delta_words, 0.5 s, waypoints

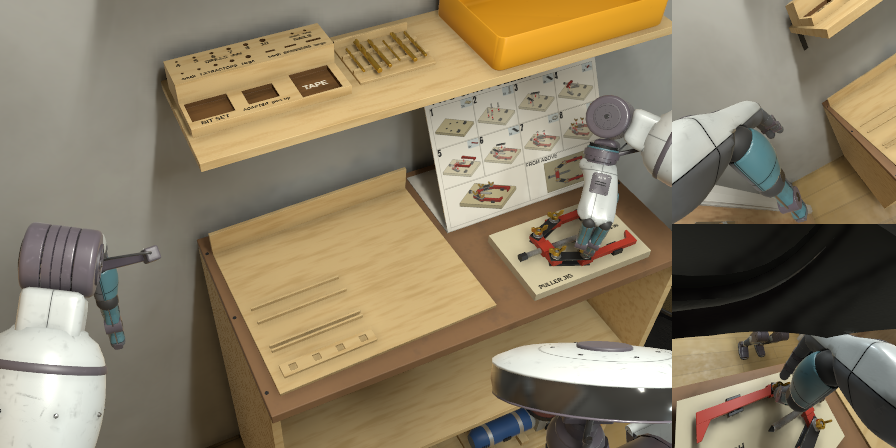R 480 1120 1016, 0 100 -1, -35 -1 -94, 4, tips 22 40 153, 24 76 155, 8 54 92. L -358 878 694, 0 100 0, 40 0 -92, 119, tips 22 14 152, 30 -130 154, 6 -130 154. Base. Camera 1195, -1 72 69, 100 2 0

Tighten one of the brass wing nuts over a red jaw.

R right 1 down 4 away 1 cw 40 tipright 1 open 2t500499501i500501500m501500501 L right 0 B500500500
